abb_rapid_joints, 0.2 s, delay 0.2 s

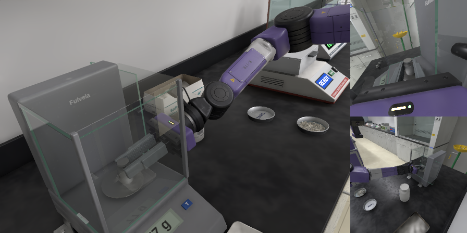R joints 4 81 -107 88 -42 -9 -55, 790 584 132, 18 96 -20, 98 -18 0, 28. Torso joints 388. Camera 413 818 486, 60 -62 -50, -75 -66 -8
MoveAbsJ [3.6,81.4,-106.7,88.1,-42.0,-8.8,-54.7], vmax, fine, tool0;
g_MoveTo 28.0;
Set_torso [387.8];

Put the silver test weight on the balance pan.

g_MoveTo 45.7;
